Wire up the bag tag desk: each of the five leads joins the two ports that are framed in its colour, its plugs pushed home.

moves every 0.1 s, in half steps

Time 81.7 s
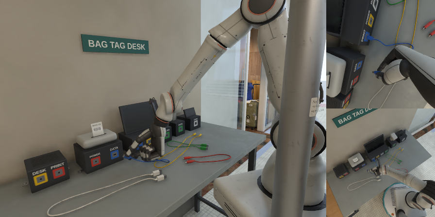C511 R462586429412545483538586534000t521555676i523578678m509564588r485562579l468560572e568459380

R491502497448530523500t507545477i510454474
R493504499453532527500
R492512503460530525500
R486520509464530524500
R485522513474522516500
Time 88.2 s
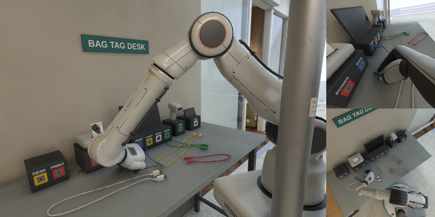C511 R453597430458574552579501562000t517553677i523577679m509564589r485561579l469560572e528479368

hold
Rt505511497
R501502501
R503506500
R501508499
R501500501i501488496
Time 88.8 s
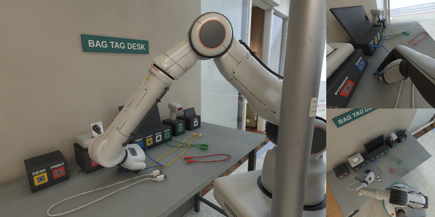C511 R453598430458574552579502562000t518553677i524578679m509564589r485561579l469560572e528480368

R501498501t503512497i501486496
hold
hold
hold
hold
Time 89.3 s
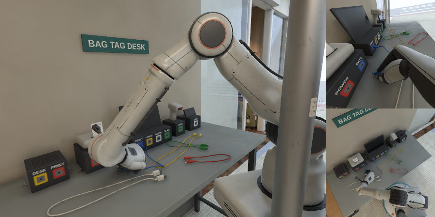C511 R453597430458574552579502562000t517552677i523577679m509564589r485561579l469560572e528480368

Rt504512497i502490497
Rt502505499i501496499
Rt500499500i500501500l500500501
Rl500500501
Rt500498500i499501500l501500500
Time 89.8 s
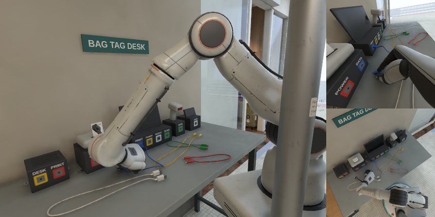C511 R453597430458574552579502562000t517551677i523579680m509564589r485561579l468560572e528479368

Rt500498500i499502500l501500500
Rt500495500i499504500m500500501r500500501
Rt503491499i499511498m500500503r500500504l500500504
Rt504490499i499508499m500498510r501497508l501498505
Rt503496499m500499506r501495507l501496508
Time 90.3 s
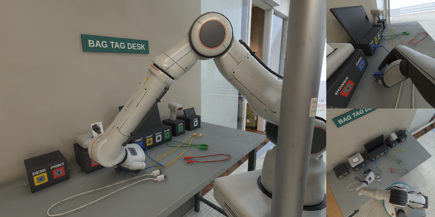C511 R453598430458574552579502562012t520541677i522588678m510563595r486559585l469558576e528480368

Rt502502500i500501500m499499509r500497508l501498505
Rt500505500i500499499m499499508r499501505
Rt500504500r500501505l501500502
Rt500502500i500499500m500500503r500500503l501500502
Rm500501502l500500502
Ri500501500l501499503
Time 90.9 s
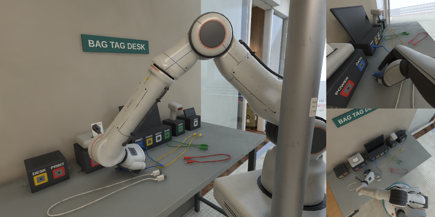C511 R453598430458574552579502562007t521546676i522587678m509562604r486557593l469557582e528480368

R500502500497492500500i499500500m500500501l500499502
R501502501497482500500l501499501
R503502503499480501500
R503502500499482501500
R503504500499486501500
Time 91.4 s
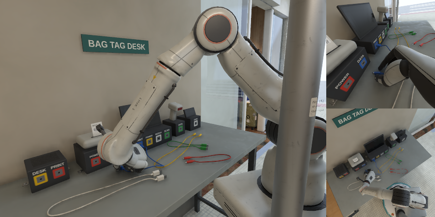C511 R452598430451575545570503571008t521546677i522588678m509562605r486557593l470555584e532476369

R503502500499492501500
R503504500499496499500
hold
Ri500499500
hold
Rt500502500i500498500
R501502501t500505500i500495500
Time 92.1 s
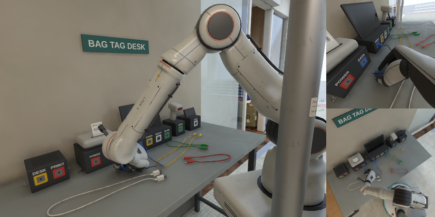C511 R452598430449575542567503574007t521546677i522587678m509562605r486557593l470555584e533475369

R503502503
R503504503t500505500i501494500
R503504503t500504500i501494500
R504504504t500504500i501494500
Rt500502500i501493500
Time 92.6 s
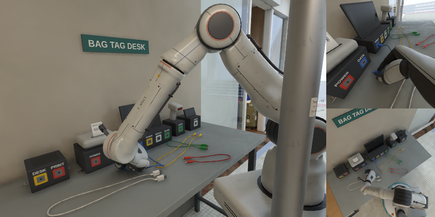C511 R453598430449575542567503574000t522551677i523579679m509562605r486557593l470555584e534475369

R504504504t501515495i502486495m500500499r500500499l500500499
Rt503533486i506470485m500500496r500500496l500501497
Rt505549476i509457474m500499495l501501496
Rt505547476i509456474m500500495r500500496l501501496
Ri509455474m500500495r500500496l501501497
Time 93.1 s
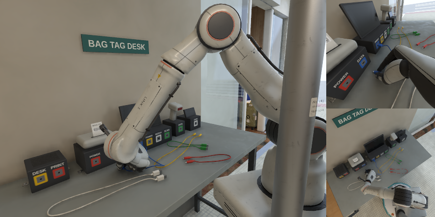C511 R453599430449575542567504574000t522554676i523577678m509561601r486557590l470556581e534475370

R503502500m500500496r500501496l501501497
Rm500500496r500501496l500501497
Ri509454474m500500496r500501496l500501497
hold
R503498500m500500496r500501496l500501497
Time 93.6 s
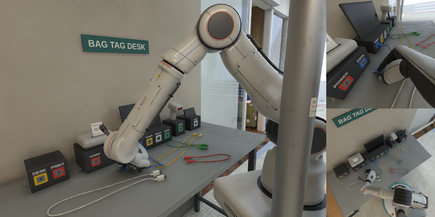C511 R453599430449575542567503574000t522555676i523577678m509562594r486558583l470558575e534475370

R503494500500500503500
R501480501500500506500t505544478i509455475m500501497r499501497l500501497
R501462501500500508500t505537483i508461480m500501497r499501497
R507448501492496523500t503531487i506467485m500501496l500501498
R514446502481490540500t503524491i505474489m500501497r500502498l500501498
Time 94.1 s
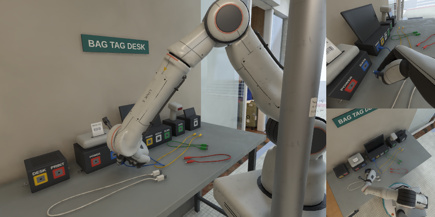C511 R453591430442571540565511575000t522555676i523578678m509563589r486559579l469560572e541470370

R519458504470490549500t503525490m500502498l500500499
R520476502462494552500t503530487i506468485m500501500r500502500
R518486501453500550500t504535485i507464482m500500501l501499501
R518492501448504544500t505539482i508460479
R516496501445508539500t506543479i509456475l501500501
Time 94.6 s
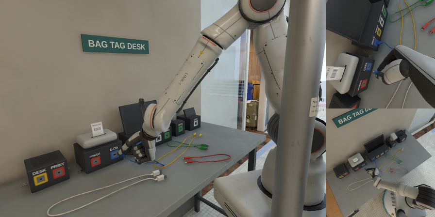C511 R455583430413547518547563562000t522555676i523578678m509564588r486561579l469559571e563460373

R514500500442508533500t506545477i509454473
R514500500440508532500i510454474
R513502501440506532500
R513510501439506530500
R513516501437506526500t506546477
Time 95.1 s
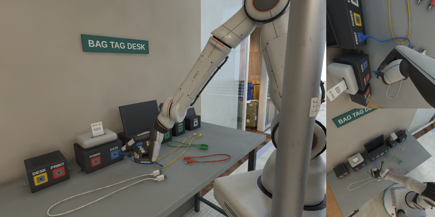C511 R458582429403524506525596513000t522555676i523578678m509564588r486561579l469560572e569459378

R504526507445502517500
R493538516456500508500
R491536516473498502500
R491524513489498500500
R496510507t506545478i510454475
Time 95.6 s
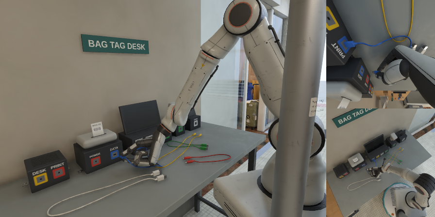C511 R456589431401517501516597480000t521555676i523578678m509564588r486561579l469560572e561464390

Rt505539483i508460480m500500499
Rt504532487i507466485m500501497r499502497l500501498
Rt503525491i505472489
R500502500t502521493i504477491m500501500r500501499l500500499
R492508509501502501500t502519494i504480493m500499502r500500501l501499501
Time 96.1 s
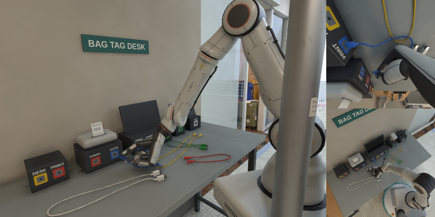C511 R456590432401517501517597480000t521554677i523577679m509565586r485562577l468561570e560464390

R481514520504502504500t502517495i503482494r500499501l501499502
R474514528504500504500t502516495i503484494r500499501
R473508529503500503500t502518494i502481493m500500501
R478502526t502520493i502479492
R486500517t502522492i503478491
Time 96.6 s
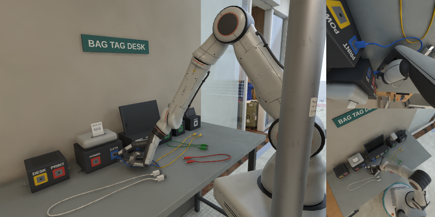C511 R450592438401514502514597483000t521553677i523578679m509564588r486561579l468560571e555468395

R493500510t503521493i504478492
Rt502514496i503486495
Rt502513496
Ri502486495
hold
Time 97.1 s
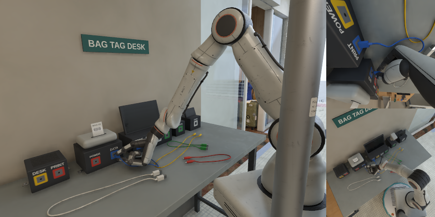C511 R449592440401515502514597483000t521553677i524578679m509564589r486561579l468560571e554469396

R501500501
R500500503497500500500
R499500504
R499500504499500499500
R499502504
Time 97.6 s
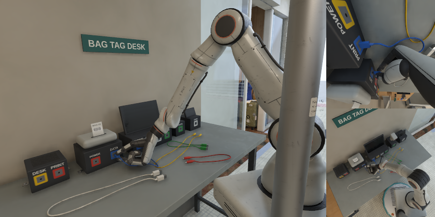C511 R448592440401515502515597481000t521553677i523578679m509564589r486561579l468560571e554469397

R496500504
R496500504t502514496l501500501
Rt503516495i503483494
Rt503518494i503481493
Rt503520493i503479492
